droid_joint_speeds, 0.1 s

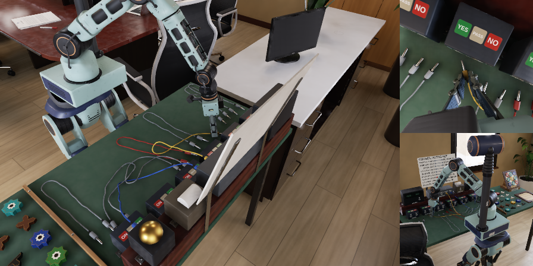R joints -26 48 -2 98 9 24 -21, 534 243 22, 13 11 -99, 62 -78 0, 13. Torso joints 384. Base. Camera 1016 -535 833, -43 60 -67, 79 61 3

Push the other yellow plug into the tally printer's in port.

[0.00, 0.01, 0.00, -0.01, 0.00, 0.00, 0.00, 1.00, 0.000, 0.000, 0.000, 0.00]
